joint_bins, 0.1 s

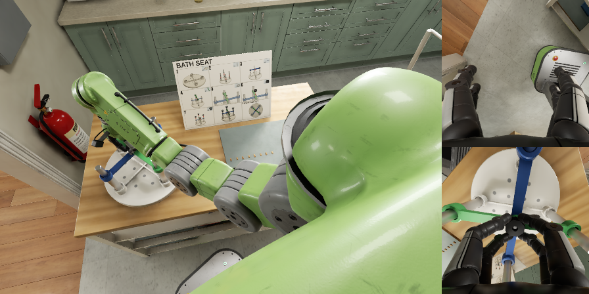R joints -15 29 23 64 113 156 102, 593 -65 1017, 0 0 -100, 90 44 0, 9, tips 19 -13 145, 18 12 146, -18 11 146, -18 -12 146. L joints 71 -17 15 85 30 -99 58, 174 461 735, 0 0 -100, 14 -99 0, 126, tips 18 74 147, 18 -74 147, -18 -74 147, -18 74 147. Torso joints 805. Base. Head -40 57. Camera 87 -44 1638, 41 -35 -84, -64 -76 0

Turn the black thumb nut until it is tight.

128 131 122 132 125 130 156 0 128 128 128 128 128 128 128 128 128 128 128 128 128 128 128 128 128 128 128 255 128 128 128 128 128 128 128 128 128 128 128 128 128 128 128 128 128 128
